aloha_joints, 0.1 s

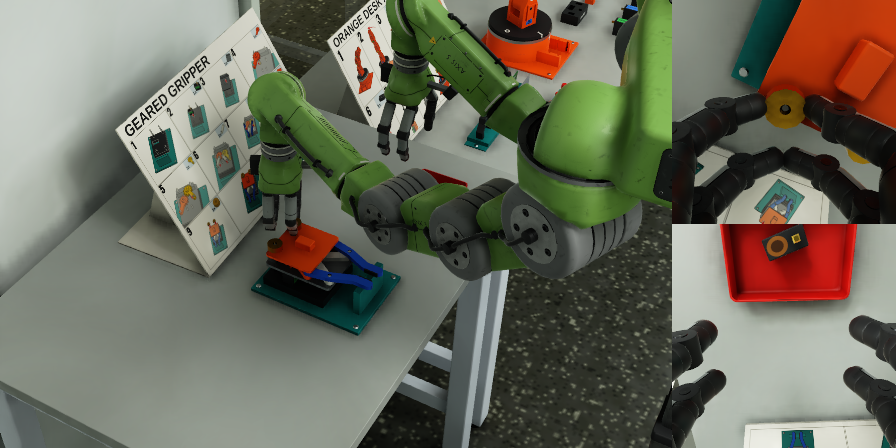R joints 13 -7 64 59 112 157 9, 502 -296 991, 0 0 -100, 0 100 0, 80, tips 18 -48 147, 18 48 147, -18 48 147, -18 -48 147. L joints -25 48 3 49 137 123 97, 612 -50 936, 0 0 -100, -42 91 0, 20, tips 18 18 147, 18 -18 146, -18 -7 142, -18 7 143. Torso joints 783. Base. Camera -108 1068 2130, 36 -65 -67, -88 -48 0
[-0.436, 0.831, 0.050, 0.848, 2.399, 2.145, 1.692, 0.15, 0.018, 0.018, 0.147, 0.018, -0.018, 0.146, -0.018, -0.007, 0.142, -0.018, 0.007, 0.143, 0.228, -0.121, 1.116, 1.033, 1.952, 2.744, 0.154, 0.63, 0.018, -0.048, 0.147, 0.018, 0.048, 0.147, -0.018, 0.048, 0.147, -0.018, -0.048, 0.147, 0.783, 0.000, 0.000, 0.000]

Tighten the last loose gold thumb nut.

[-0.448, 0.853, 0.064, 0.789, 2.418, 2.111, 1.279, 0.03, 0.018, -0.002, 0.138, 0.018, 0.007, 0.135, -0.018, 0.007, 0.136, -0.018, -0.007, 0.136, 0.229, -0.122, 1.117, 1.034, 1.953, 2.744, 0.154, 0.64, 0.018, -0.048, 0.147, 0.018, 0.048, 0.147, -0.018, 0.048, 0.147, -0.018, -0.048, 0.147, 0.783, 0.000, 0.000, 0.000]
